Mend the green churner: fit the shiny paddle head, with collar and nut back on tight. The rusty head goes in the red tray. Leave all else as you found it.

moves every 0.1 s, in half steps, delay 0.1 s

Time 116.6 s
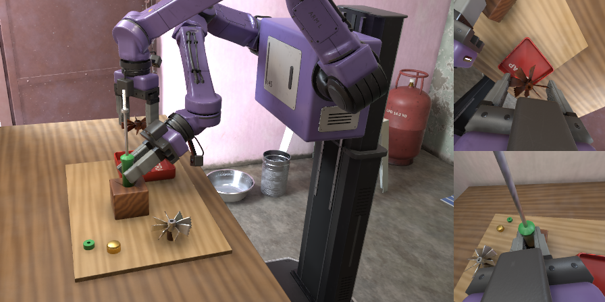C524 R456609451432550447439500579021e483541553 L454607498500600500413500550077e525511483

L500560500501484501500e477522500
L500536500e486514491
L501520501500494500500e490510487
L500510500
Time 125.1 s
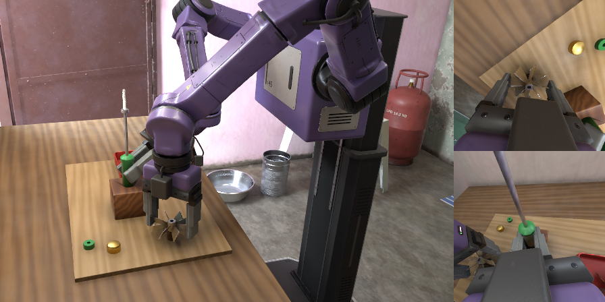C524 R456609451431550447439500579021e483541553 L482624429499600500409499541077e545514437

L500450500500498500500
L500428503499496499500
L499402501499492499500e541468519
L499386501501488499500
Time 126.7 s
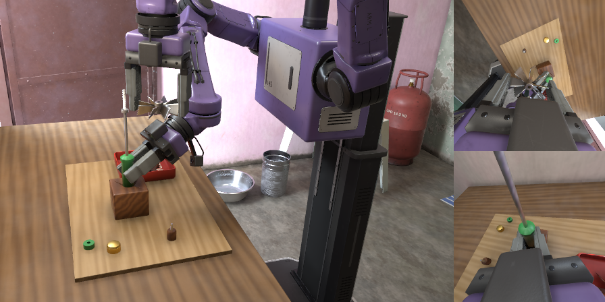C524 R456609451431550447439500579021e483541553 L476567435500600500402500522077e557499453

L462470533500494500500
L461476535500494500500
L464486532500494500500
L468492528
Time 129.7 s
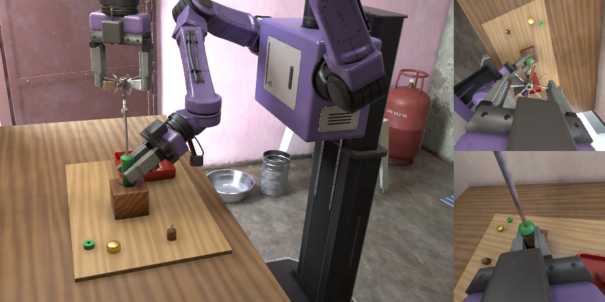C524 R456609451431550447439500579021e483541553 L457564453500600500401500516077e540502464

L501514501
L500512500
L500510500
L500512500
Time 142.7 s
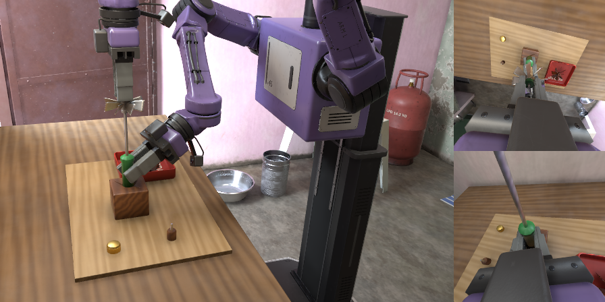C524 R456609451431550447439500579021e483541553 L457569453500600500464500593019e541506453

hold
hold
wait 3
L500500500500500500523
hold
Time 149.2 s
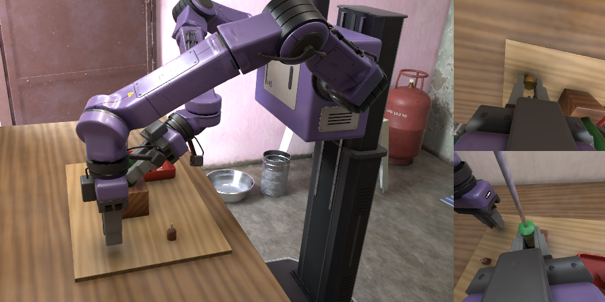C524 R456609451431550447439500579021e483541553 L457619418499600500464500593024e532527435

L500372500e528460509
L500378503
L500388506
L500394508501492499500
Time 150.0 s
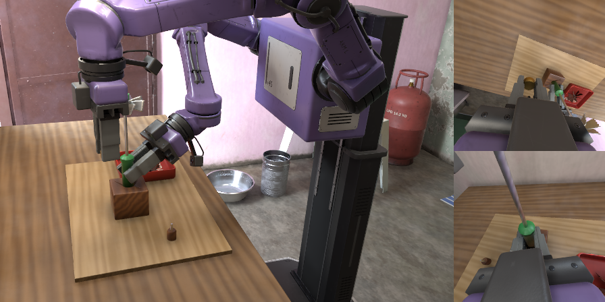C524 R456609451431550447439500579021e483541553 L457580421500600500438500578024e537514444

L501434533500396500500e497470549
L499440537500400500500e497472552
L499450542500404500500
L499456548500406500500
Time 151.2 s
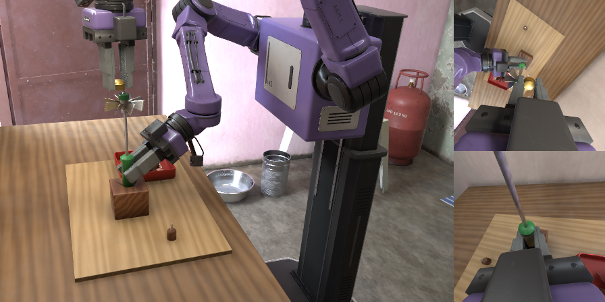C524 R456609451431550447439500579021e483541553 L457561445500600500427500431024e537503472

L500500506500490500500
L500500503
hold
hold
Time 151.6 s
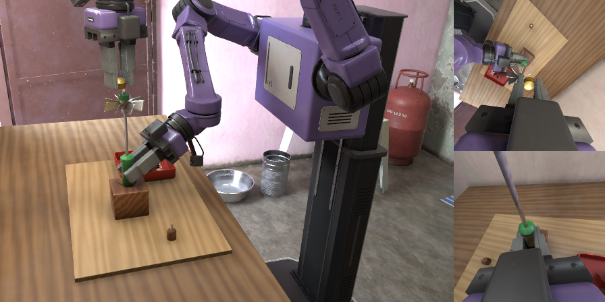C524 R456609451431550447439500579021e483541553 L457561446500600500432500426024e536502473

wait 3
L501500513
L501502524
L501504533
L501506530
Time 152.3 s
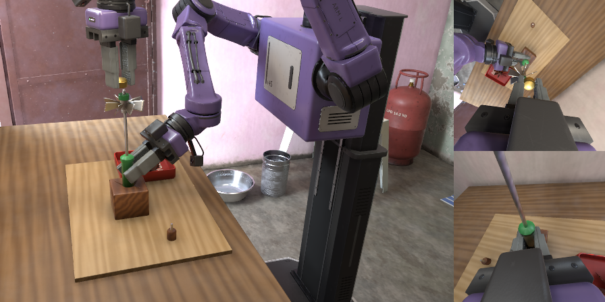C524 R456609451431550447439500579021e483541553 L457561450500600500432500427024e537502474

L502508523
L501508513
hold
L500502503
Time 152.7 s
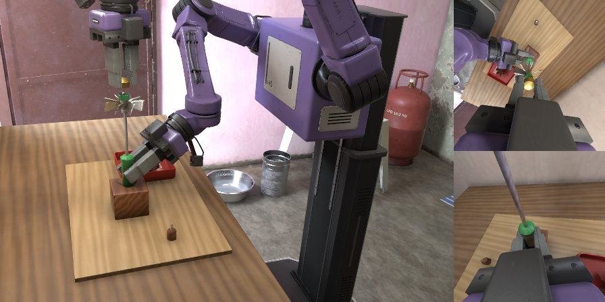C524 R456609451431550447439500579021e483541553 L457562452500600500432500427024e537501476

hold
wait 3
L500504500
L500508500
L500510500
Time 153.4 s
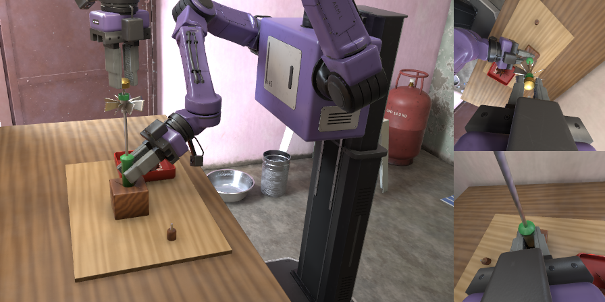C524 R456609451431550447439500579021e483541553 L457563453500600500432500427024e537501476

L500510500
L500510500
L500512500
hold
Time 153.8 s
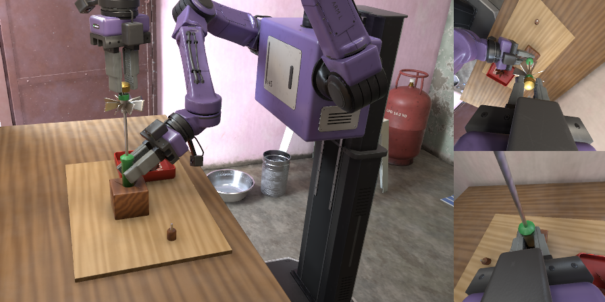C524 R456609451431550447439500579021e483541553 L457565453501600500432500427024e537502476

hold
L500500500
hold
hold
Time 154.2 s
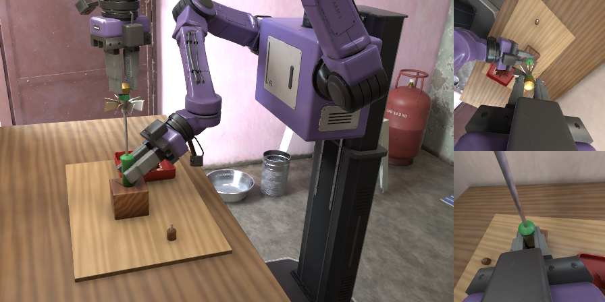C524 R456609451431550447439500579021e483541553 L457565453500600500432500427024e537502476

hold
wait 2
L500500500500526500500
L499500501500556500500
L499500499500594500500
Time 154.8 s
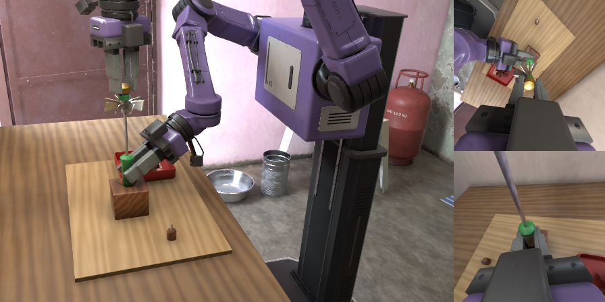C524 R456609451431550447439500579021e483541553 L457565453501600500430500429024e537502476

L500500500501618501500
L500500500501632501500
L500500500501636501500
L499500501501636501500e510508441
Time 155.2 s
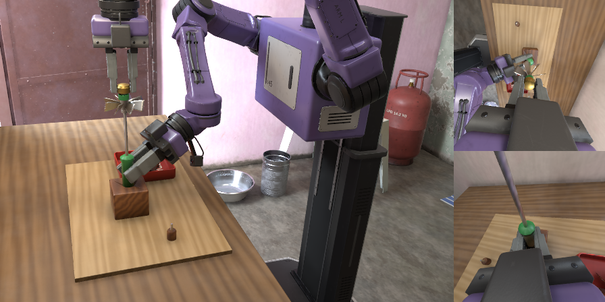C524 R456609451431550447439500579021e483541553 L457565453500600500400500499024e539502467

L499500501501638501500
L500500500501638501500
L500500500501638501500
L500500500501636501500e504524441
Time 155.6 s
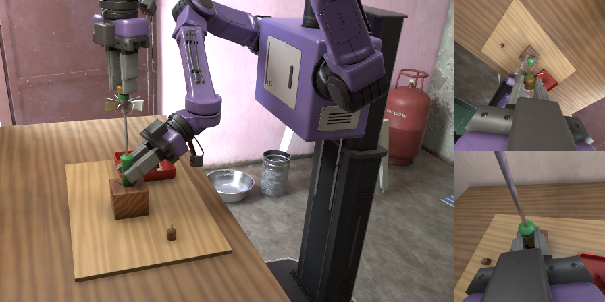C524 R456609451431550447439500579021e483541553 L457565453500600500434500575024e541504457

L499500501500636500500
L500500500500636500500
L500500500500638500500e497532448
L500500500500638500500
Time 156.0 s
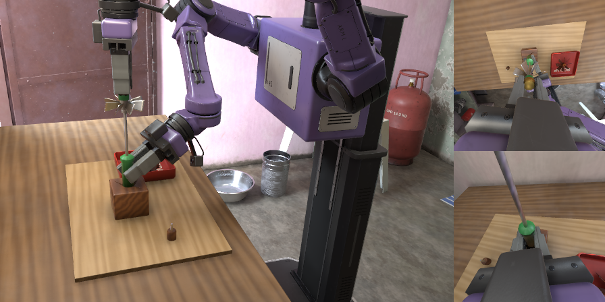C524 R456609451431550447439500579021e483541553 L457565453500600500503500600024e541508450

L500500500500638500500
L500500500500636500500e492538457
L500500500500636500500
L500500500500636500500
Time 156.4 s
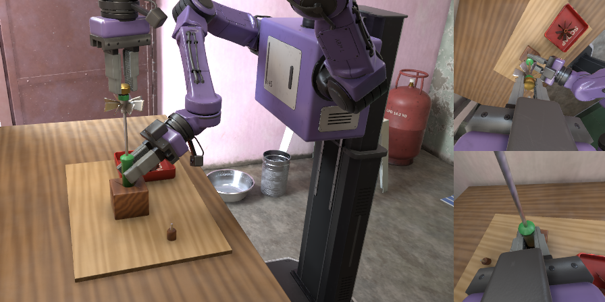C524 R456609451431550447439500579021e483541553 L457565453500600500584500554024e540516439

L500500500500638500500
L500500500500638500500e489540469
L500500500500638500500
L500500500500636500500
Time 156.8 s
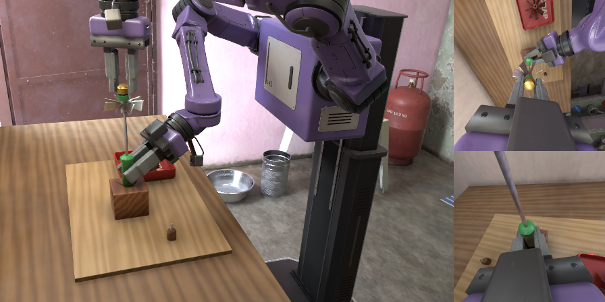C524 R456609451432550447439500579021e483541553 L457565453500600500598500482024e538521435

L500500500500636500500e486542477
L501500501500636500500
L500500500500638500500
L500500500500638500500
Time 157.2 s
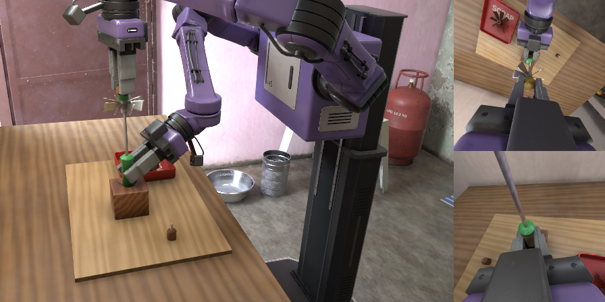C524 R456609451432550447439500579021e483541553 L457565453500600500541500409024e535530430

L500500500500638500500e485542487
L500500500500636500500
L500500500500634500500
L500500500500618500500
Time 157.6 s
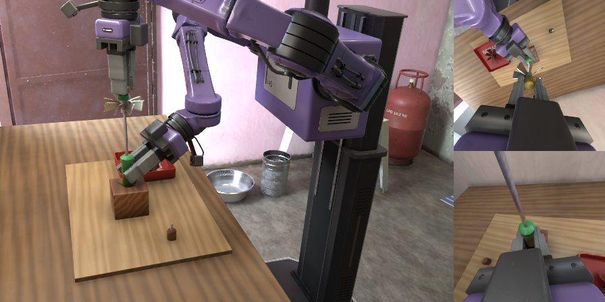C524 R456609451432550447439500579021e483541553 L457565453500600500467500405024e533535428

L499500501500596500500
L499500501500558500500
hold
hold
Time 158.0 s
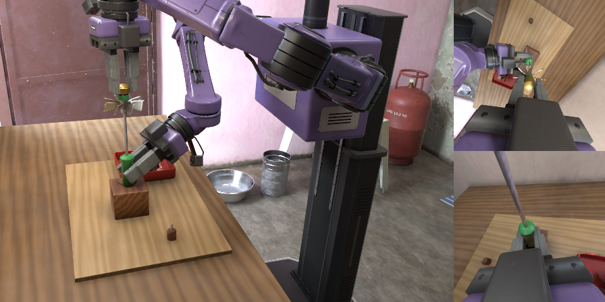C524 R456609451432550447439500579021e482541553 L457565453501600500417501444024e531540428

hold
L500500500499500501513
hold
L500500500
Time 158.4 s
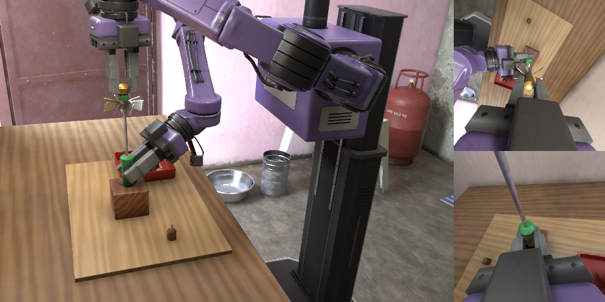C524 R456609451431550447439500579021e483541553 L457565453500600500417500445037e531540428

hold
L501500501500496500500
L501500501500474500500e501500499
L501500501500444500500
L500500500500408500500
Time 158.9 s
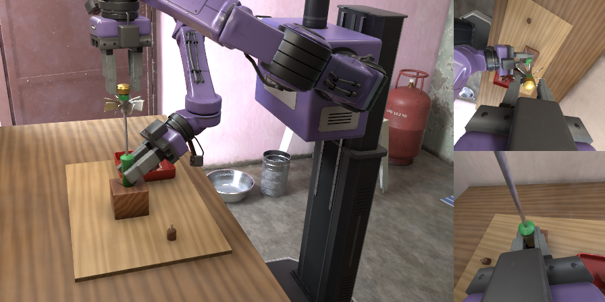C524 R456609451431550447439500579021e483541553 L457565453500600500422500438037e532540427

L500500500500382500500
L500498500500368500500e514462509
L500498500500364500500
L500498500500362500500
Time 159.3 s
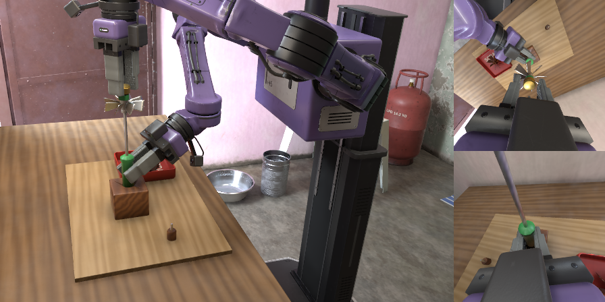C524 R456609451431550447439500579021e483541553 L457565453500600500483500402037e534533429

L500500500499362501500
L500500500499362501500e515462516
L500500500499362501500
L500500500500362500500
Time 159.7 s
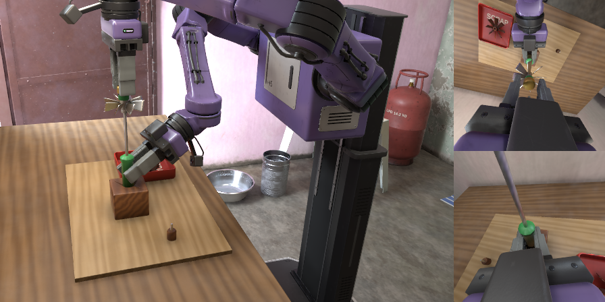C524 R456609451431550447439500579021e483541553 L457565453500600500564500423037e537526432

L500498500500362500500e511462523
L500498500500362500500
L499500501500364500500
L500500500500364500500
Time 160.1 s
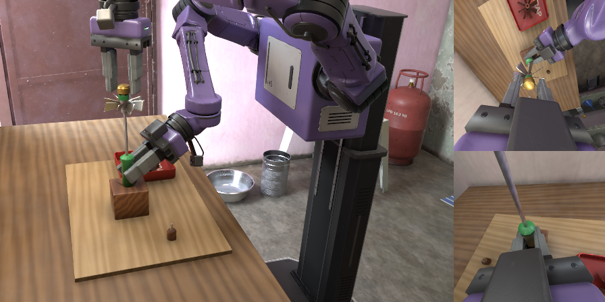C524 R456609451431550447439500579021e483541553 L457565453500600500600500499037e539518437

L500500500500362500500e509464533
L500498500500362500500
L500500500500362500500
L500500500500362500500e505466545
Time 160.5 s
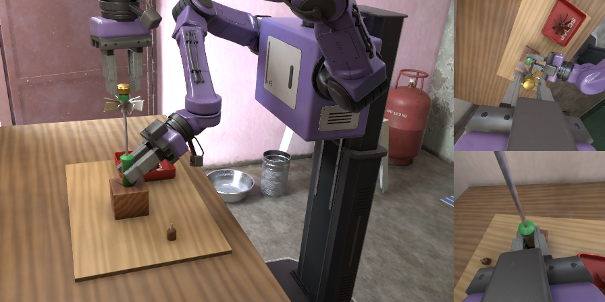C524 R456609451431550447439500579021e483541553 L457565453500600500573500568037e540513441

L500500500500362500500
L500498500500362500500
L500498500500364500500e499474551
L500498500500364500500
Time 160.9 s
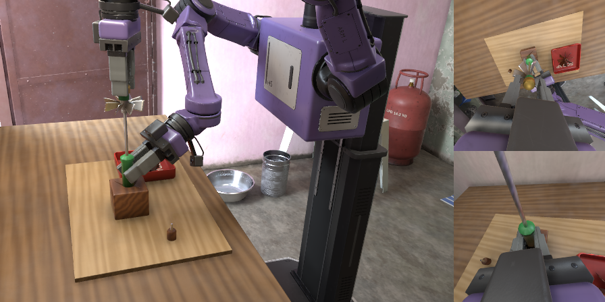C524 R456609451431550447439500579021e483541553 L457565453500600500496500600037e541507450

L500500500500362500500
L500500500500362500500e495480555
L499500501500362500500
L500500500500362500500
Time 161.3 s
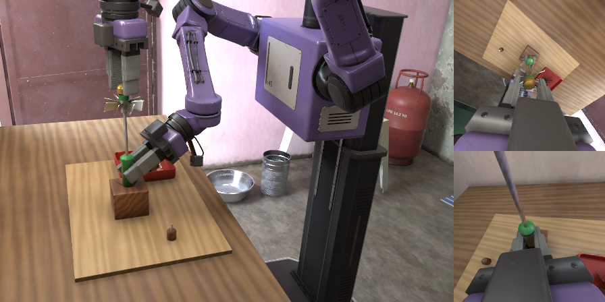C524 R456609451431550447439500579021e483541553 L457565453500600500421500562037e541503460

L500500500499362499500
L500500500499362499500
L500500500500366500500e489500546
L500500500500382500500
